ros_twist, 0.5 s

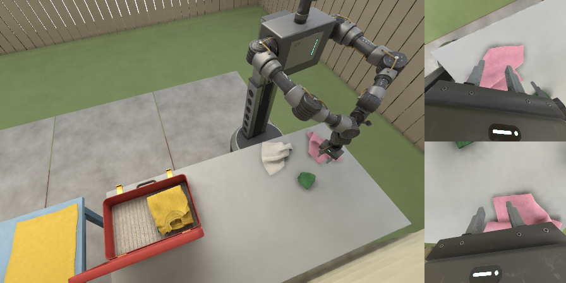R 588 -68 60, -1 0 -100, -98 -20 1, 47. L 545 84 111, 2 0 -100, 75 -66 1, 46. Base. Camera 855 -908 1146, -52 24 -82, 46 89 -3

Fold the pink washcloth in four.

right_twist: {linear: {x: -0.003, y: 0.014, z: -0.039}, angular: {x: 0.00, y: 0.01, z: -0.12}}
right_gripper: {position: 0.047}
left_twist: {linear: {x: 0.104, y: 0.020, z: 0.001}, angular: {x: -0.02, y: 0.02, z: 0.57}}
left_gripper: {position: 0.046}
cmd_vel: {linear: {x: 0.000, y: 0.000}, angular: {z: 0.000}}
